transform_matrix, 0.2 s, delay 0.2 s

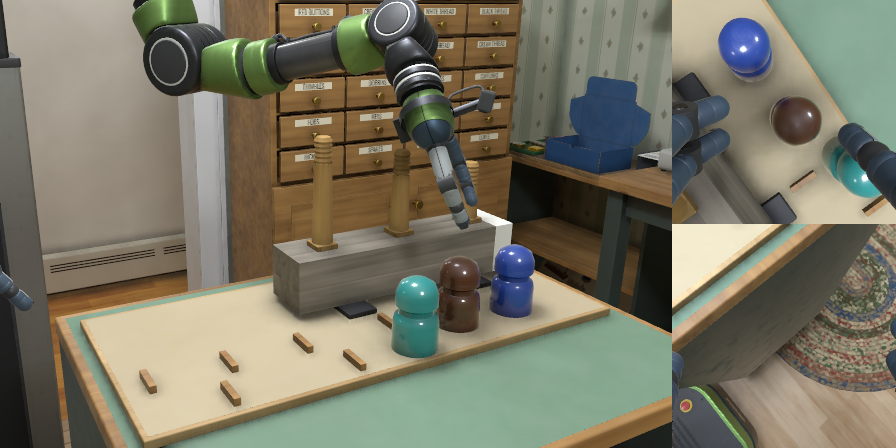R 516 -7 83, 39 43 -82, 80 -60 7, 126, tips 0 -75 146, 12 74 147, -12 74 147. L 619 546 167, 27 29 -92, 77 -63 2, 69, tips 0 44 146, 12 -42 147, -12 -42 147. Base. Camera 1310 -27 433, -83 47 -32, 49 87 2
right matrix: 0.457 0.798 0.393 0.516 0.679 -0.598 0.425 -0.007 0.574 0.072 -0.815 0.083; gripper: 0.126; thumb: 0.000 -0.075 0.146; index: 0.012 0.074 0.147; middle: -0.012 0.074 0.147
left matrix: 0.575 0.774 0.265 0.619 0.716 -0.633 0.294 0.546 0.395 0.021 -0.918 0.167; gripper: 0.069; thumb: 0.000 0.044 0.146; index: 0.012 -0.042 0.147; middle: -0.012 -0.042 0.147
base: 0.000 0.000 0.000

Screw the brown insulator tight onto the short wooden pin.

right matrix: 0.457 0.798 0.393 0.515 0.678 -0.598 0.427 -0.007 0.576 0.071 -0.815 0.083
left matrix: 0.529 0.825 0.197 0.635 0.774 -0.565 0.285 0.535 0.347 0.002 -0.938 0.151; thumb: 0.000 0.043 0.146
